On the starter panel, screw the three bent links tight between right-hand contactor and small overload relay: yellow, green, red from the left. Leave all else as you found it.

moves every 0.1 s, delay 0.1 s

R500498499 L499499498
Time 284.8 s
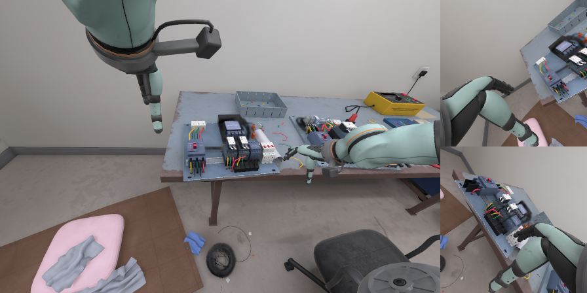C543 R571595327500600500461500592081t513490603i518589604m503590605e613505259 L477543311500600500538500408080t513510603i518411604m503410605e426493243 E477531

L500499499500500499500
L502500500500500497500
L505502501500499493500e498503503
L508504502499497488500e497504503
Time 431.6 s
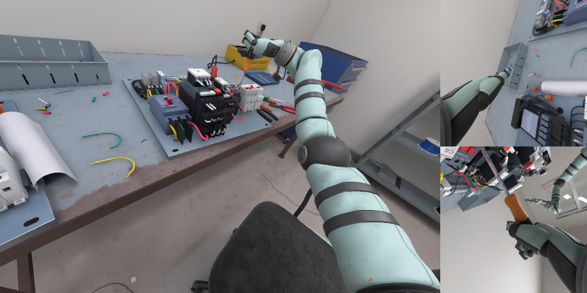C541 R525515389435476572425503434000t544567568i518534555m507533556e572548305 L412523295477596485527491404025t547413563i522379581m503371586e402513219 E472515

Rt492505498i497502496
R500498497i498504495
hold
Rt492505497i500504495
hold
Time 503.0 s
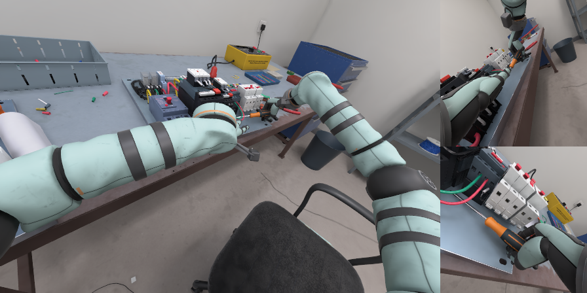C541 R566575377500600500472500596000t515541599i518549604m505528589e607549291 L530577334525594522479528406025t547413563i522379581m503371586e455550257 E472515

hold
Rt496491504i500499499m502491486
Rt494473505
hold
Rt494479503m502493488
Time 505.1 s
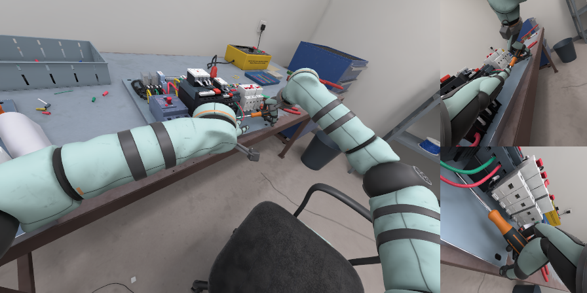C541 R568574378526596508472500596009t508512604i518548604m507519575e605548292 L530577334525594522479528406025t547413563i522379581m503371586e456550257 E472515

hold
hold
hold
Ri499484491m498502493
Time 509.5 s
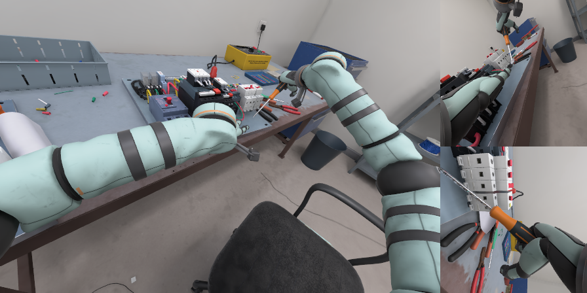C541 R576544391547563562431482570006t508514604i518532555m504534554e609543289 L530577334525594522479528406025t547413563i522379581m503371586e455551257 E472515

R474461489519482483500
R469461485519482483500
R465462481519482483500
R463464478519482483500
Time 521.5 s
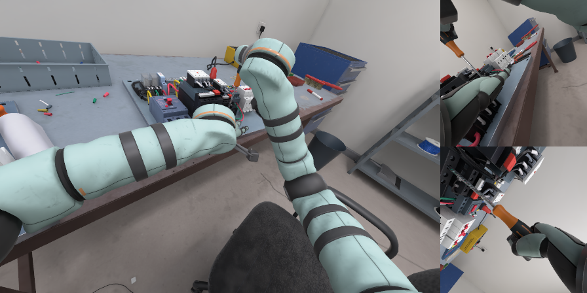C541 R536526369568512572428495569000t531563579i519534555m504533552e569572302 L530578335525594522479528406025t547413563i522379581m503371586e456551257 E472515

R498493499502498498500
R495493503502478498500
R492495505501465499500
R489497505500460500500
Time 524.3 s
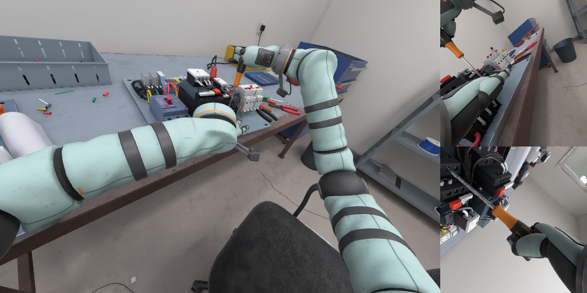C541 R523526373466513593406496467000t531563579i519534555m503533552e594564297 L530577335525594523479528406025t547413563i522379581m503371586e456551257 E472515

R511504499503539500500e501510497
R511504498503540500500e482516504
R512503497503541500500e468519508
R512503495503541500500e458518510
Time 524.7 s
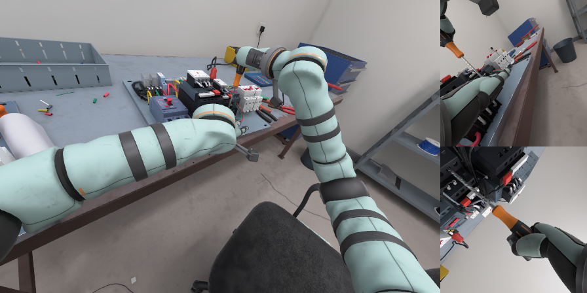C541 R530527373523512596403496524000t531563579i519534555m503533552e589568299 L530578335525594523479528406025t547413563i522379581m503371586e456551258 E472515

R511503492503541499500
R510503490503541498500
R506499491503530498500
R501494494
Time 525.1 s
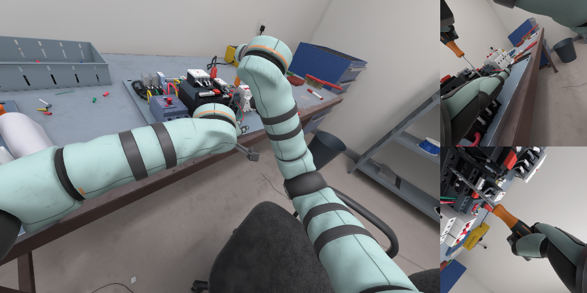C541 R536526369569512571429495570000t531563579i519534555m504533552e569570302 L530578335525594522479528406025t547413563i522379581m503371586e456551257 E472515

R497493501502492498500
R494494505502473499500
R491496505501463499500
R489497505500460499500
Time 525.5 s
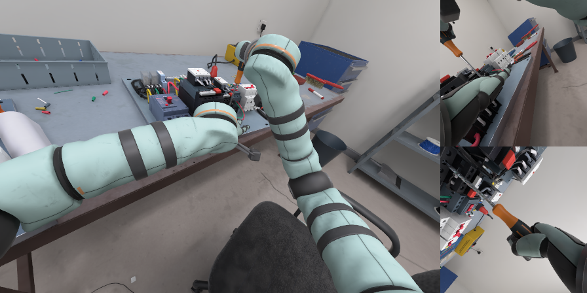C541 R533525371544510589411496545000t531563579i519534555m504533552e581569300 L530577334525594523479528406025t547413563i522379581m503371586e456550257 E472515

R487498504500459500500
R486498502500458500500
R487498500500459500500e522488493
R488496499500460501500e501495500
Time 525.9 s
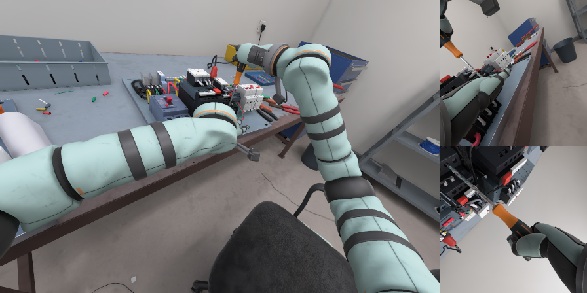C541 R525525373486511598401497486000t531563578i519534555m504533552e596563296 L530577334525594523479528406025t547413563i522379581m503371586e456550257 E472515

R488496498499460502500e481500508
R487497495499459501500
R486498492500458501500
R488496490501459501500
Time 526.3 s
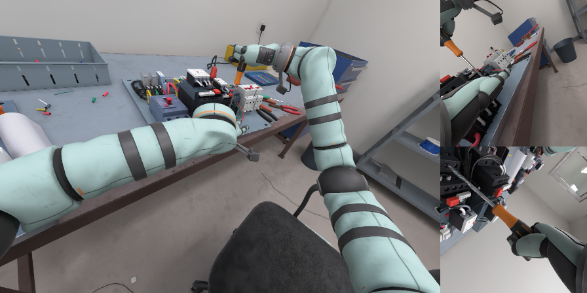C541 R518525371432511573427495432000t531563579i519534555m504533552e585560301 L530578335525594523479528406025t547413563i522379581m503371586e455551257 E472515

R491496490501472501500
R495497493500488501500
hold
hold
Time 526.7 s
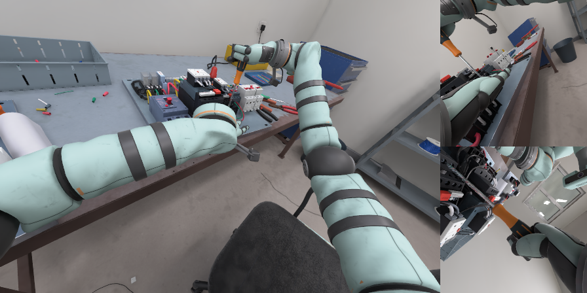C541 R515524368415509552447495415000t531563579i519534555m504533552e577553304 L530577334525594523479528406025t547413563i522379581m503371586e456550257 E472515

R500499499500501499500
hold
R500499498
R501501498e493503501
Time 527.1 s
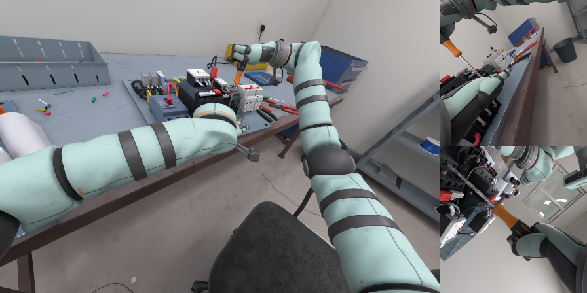C541 R515525368416510553446495416000t531563579i519534555m504533552e577553304 L530578334525594523479528406025t547413563i522379581m503371586e456551257 E472515

R501503498e491505501
R499504498e493505501
R501503500500505500500e500510499
R505504504500520499500e516527494
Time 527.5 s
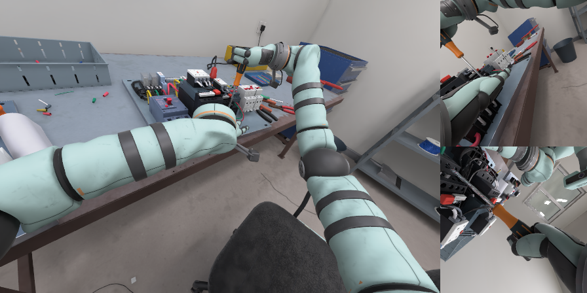C541 R516526369417510555444495417000t531563579i519534555m504533552e576557304 L530578335525594523479528406025t547413563i522379581m503371586e456551257 E472515

R509504507500534499500
R512504507501540500500
R513504505502541501500
R513504502502540501500e524513488
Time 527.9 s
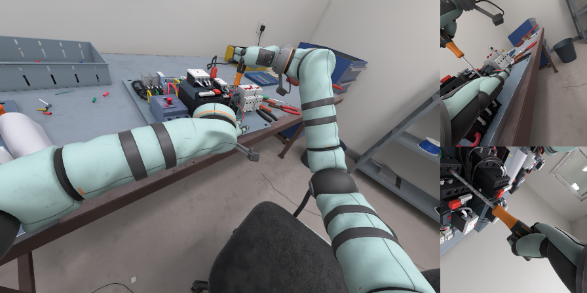C541 R522526373459513590409495459000t531563579i519534555m503533552e591566298 L530578335525594523479528406025t547413563i522379581m503371586e456551257 E472515

R512504500503539500500e508512493
R511504498503540500500e490515500
R511504497503540500500e474518505
R512504495503541499500e462517507
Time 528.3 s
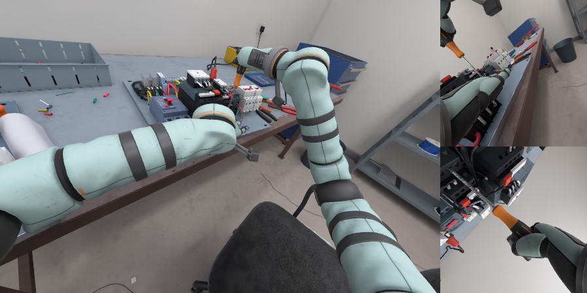C541 R529526373516512598401495516000t531563579i519534555m503533552e588570299 L530578335525594523479528406025t547413563i522379581m503371586e456551258 E472515

R512503493503541499500
R510503491503541499500
R507501490502537498500
R502497492502522497500
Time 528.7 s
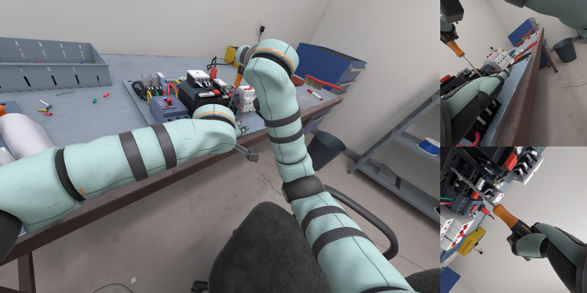C541 R536526369567513573427495568000t531563579i519534555m503533552e568573302 L530578335525594523479528406025t547413563i522379581m503371586e456551257 E472515

R498493497503502497500
R495493504502481498500
R493495506501467499500
R490497505501461500500
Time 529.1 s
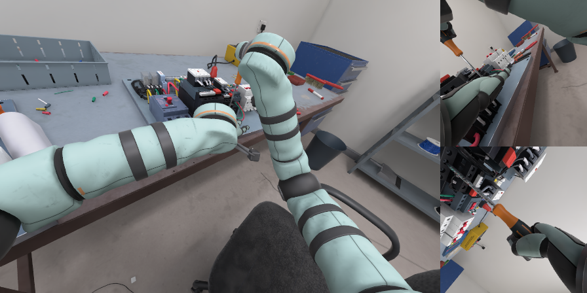C541 R534525371551510586414496551000t531563578i519534555m504533552e575572300 L530577335525594523479528406025t547413563i522379581m503371586e456550257 E472515

R487498505501459500500
R486498504500459499500
R486498501500459500500e529488493
R487498499500459501500e512492498
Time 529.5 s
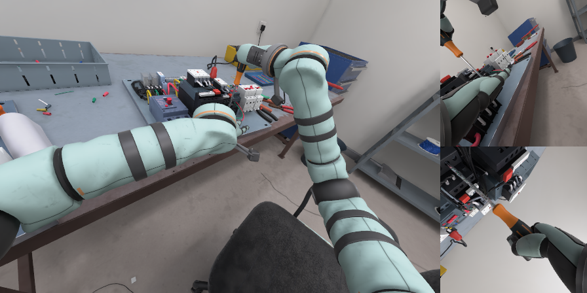C541 R526525373493510599400497494000t531563578i519534555m504533552e592567297 L530578335525594523479528406025t547413563i522379581m503371586e456551257 E472515

R488498499499459501500e493495504
R487496497500459501500e476493511
R486497493500459501500e465486515
R487497491500459501500
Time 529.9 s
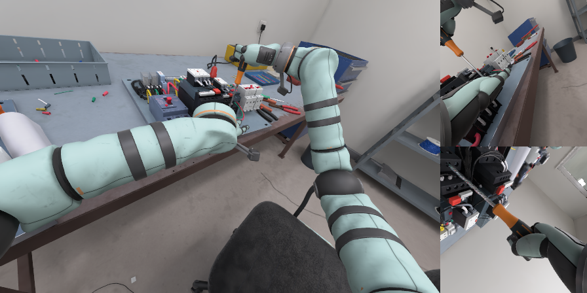C541 R519525371438511578422495438000t531563578i519534555m504533552e586563300 L530577334525594523479528406025t547413563i522379581m503371586e455550257 E472515

R489496490501464501500
R493497492501480500500
R497498495500494499500
hold
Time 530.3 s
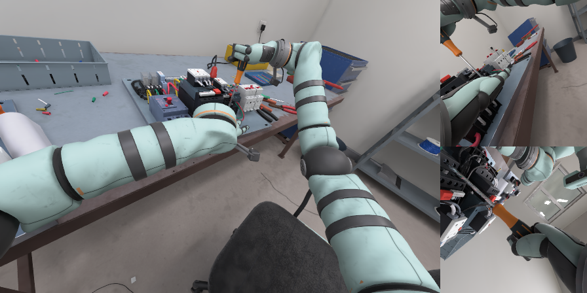C541 R515524368416509553447496415000t531563578i519534555m504533552e576554304 L530577334525594523479528406025t547413563i522379581m503371586e456550257 E472515

hold
R500499499
hold
R499500498
R498502498
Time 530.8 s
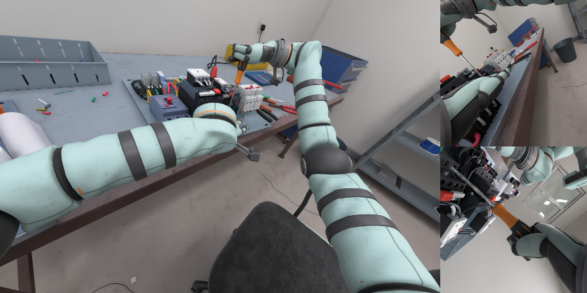C541 R515525369416510553447496416000t531563578i519534555m504533552e576554304 L530577334525594523479528406025t547413563i522379581m503371586e456550257 E472515

R499504498
R499504498500501500500
R503504501500512500500
R508504506500528500500
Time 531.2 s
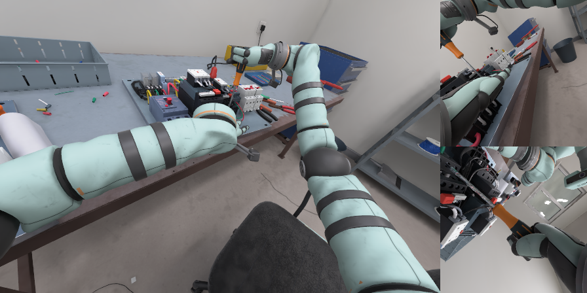C541 R516526369420510559441495420000t531563579i519534555m503533552e578558303 L530578335525594523479528406025t547413563i522379581m503371586e456551257 E472515

R512504508500538500500
R513504507501541500500
R513504504502541500500
R512504501503539500500e522506490
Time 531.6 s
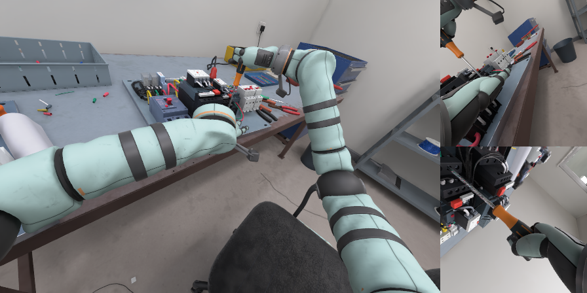C541 R523526374466513593406496467000t531563579i519534555m503533552e594564298 L530578335525594523479528406025t547413563i522379581m503371586e456551257 E472515

R511504498503539500500e501512497
R512504497503540500500e482517503
R513504496503540500500e468519507
R513504495503541500500
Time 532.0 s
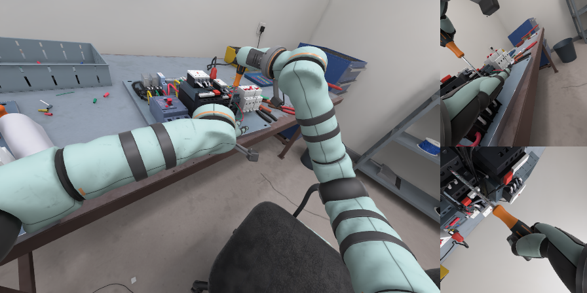C541 R530527373523512597403496524000t531563578i519534555m503533552e589568299 L530578335525594523479528406025t547413563i522379581m503371586e456551258 E472515

R511503492503542500500
R509503490503541499500
R505503491503530498500
R501503494
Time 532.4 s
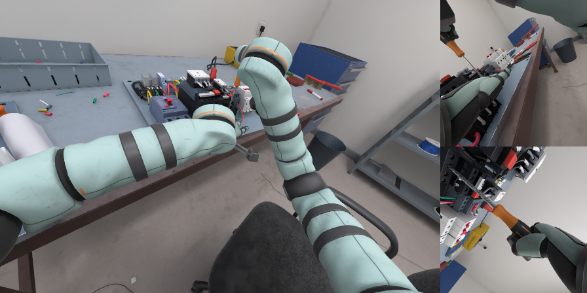C541 R536527369569512572428495570000t531563578i519534555m503534553e569571302 L530578335525594523479528406025t547413563i522379581m503371586e456551257 E472515

hold
hold
R499498500501502497500
R498494501501499497500
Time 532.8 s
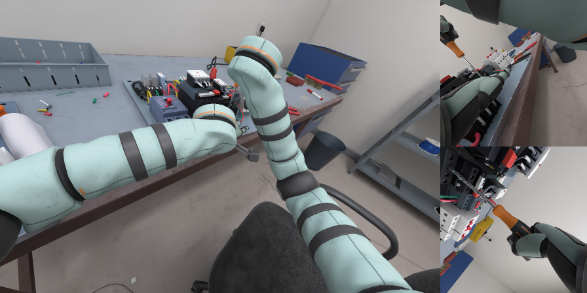C541 R536526368571511570430495571000t531563578i519534555m503534553e568571302 L530578335525594523479528406025t547413563i522379581m503371586e456551257 E472515

R495494504501485498500
R493494506501469499500
R491496506501462500500
R488498505500460500500
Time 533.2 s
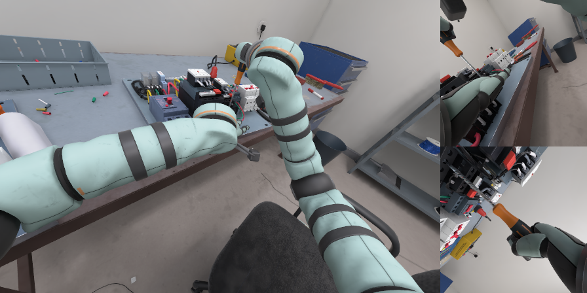C541 R532525372540510591409495541000t531563578i519534555m504533552e582569300 L530577335525594523479528406025t547413563i522379581m503372587e456551257 E472515

R486499504500459499500 Lm501500499
R486498502500458500500e531487491
R487497500499459501500e516490496 Lm501499499
R488497499499460501500e496496503 Lm500499499
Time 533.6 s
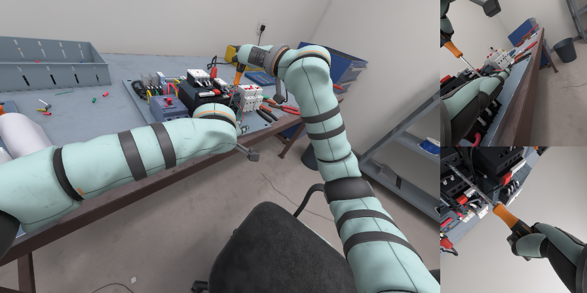C541 R524525373482511598402496482000t531563578i519534555m504533552e596563296 L530577335525594523479528406025t547413563i522379581m504372586e455551257 E472515

R487497497500460501500e476499510
R486496494500459501500
R486497491500459501500
R488497489501462501500
